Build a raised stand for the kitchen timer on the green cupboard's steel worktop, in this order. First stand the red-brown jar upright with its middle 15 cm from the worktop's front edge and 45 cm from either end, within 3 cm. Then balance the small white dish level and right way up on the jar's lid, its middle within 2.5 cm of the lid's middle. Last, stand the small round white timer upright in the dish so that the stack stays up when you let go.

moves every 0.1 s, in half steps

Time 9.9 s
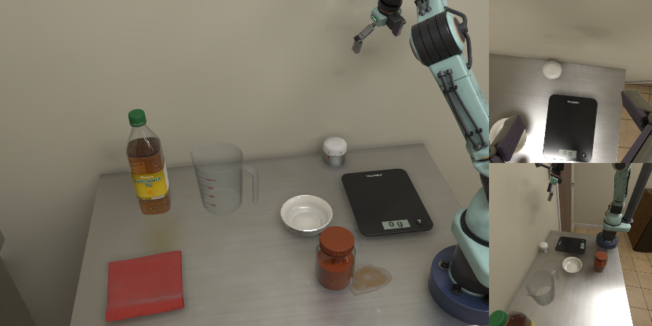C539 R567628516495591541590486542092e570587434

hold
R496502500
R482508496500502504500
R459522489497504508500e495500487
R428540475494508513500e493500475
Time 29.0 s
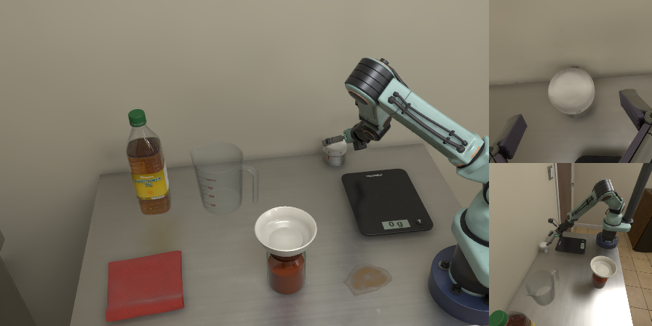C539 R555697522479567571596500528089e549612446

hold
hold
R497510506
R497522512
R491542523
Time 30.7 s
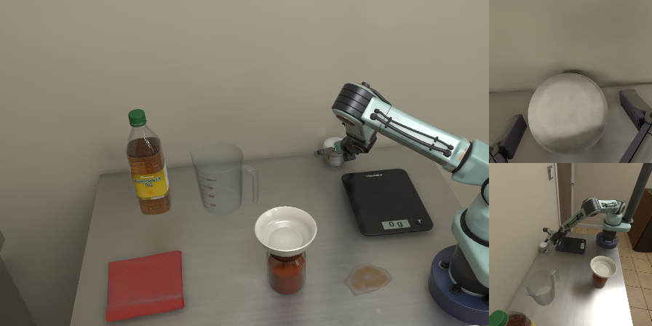C539 R551714533479567571596500528089e546629456

R500500500500500500460
R500500500500500500460
R500500500500500500472
hold
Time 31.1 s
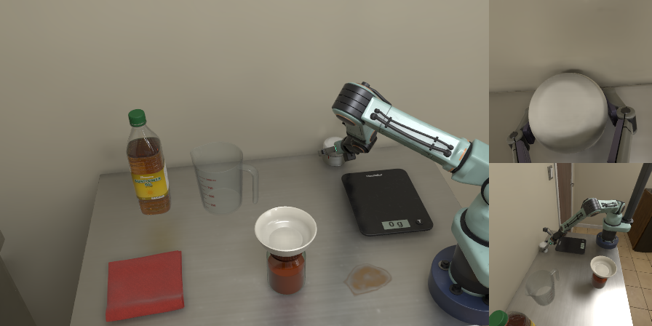C539 R551714533479567571596500528061e546629456

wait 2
R500488500
R498472500
R495450495
R486434484500496500500
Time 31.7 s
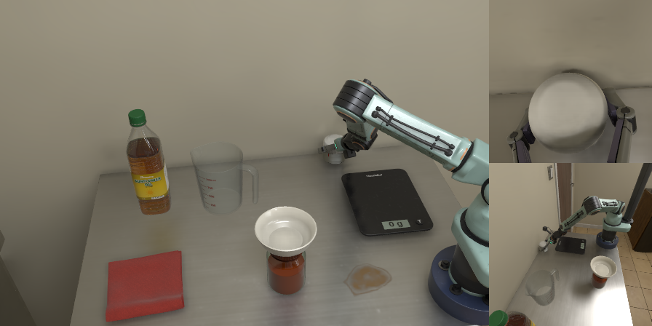C539 R551710533479567571596500528061e546626455

R469428458500492500500
R448428431500484500500
R434434408500480500500
R428438395500478500500
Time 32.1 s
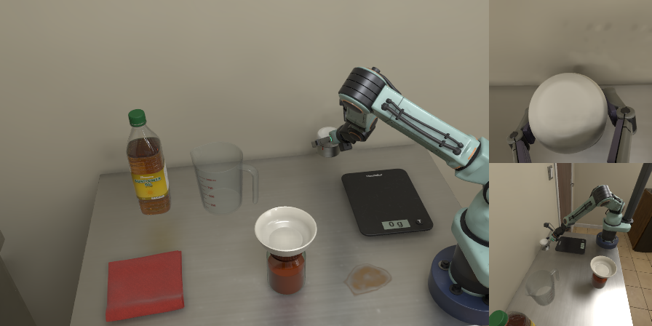C539 R545699524474567570594500534061e547615445

R427440387500476500500
R429442383500476500500
R437444386500478500500
R446450395500480500500
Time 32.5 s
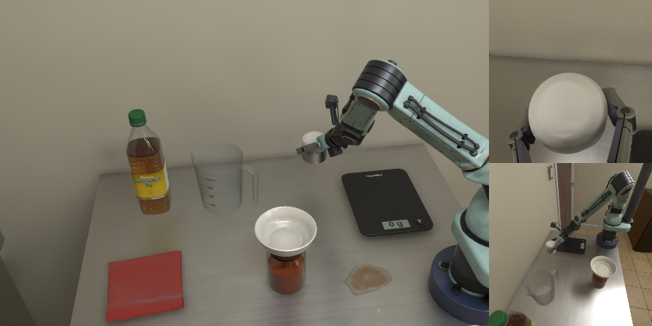C539 R533690506466567566589500546061e550603430

R458458414500482500500
R469470436500486500500
R480480461
hold
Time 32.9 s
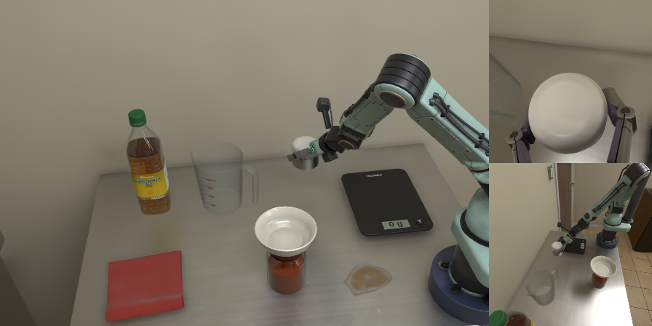C539 R527684494461567563585500553061e555597421

R497496494
hold
hold
R495494487500498500500
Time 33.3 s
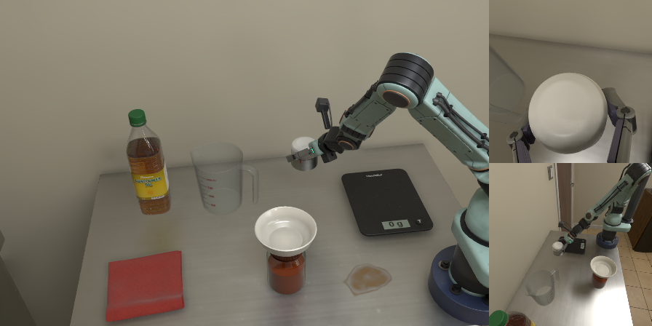C539 R527684493460567563584500554061e556597421

R487486472500494500500
R478472447500490500500
R469462424500486500500
R464452399500482500500
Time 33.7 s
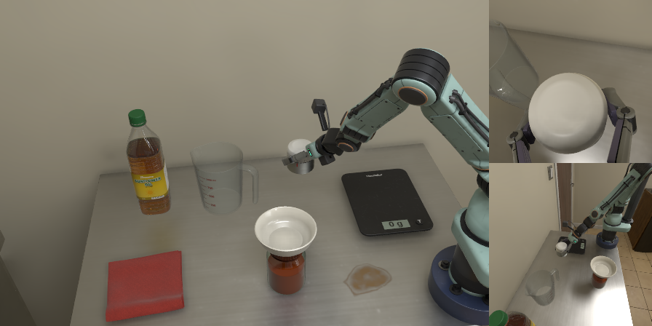C539 R523680485457567561581500558061e560593417

R459444382500478500500e579452445
R461440373500476500500
R463440367500476500500
R468448361500476500500
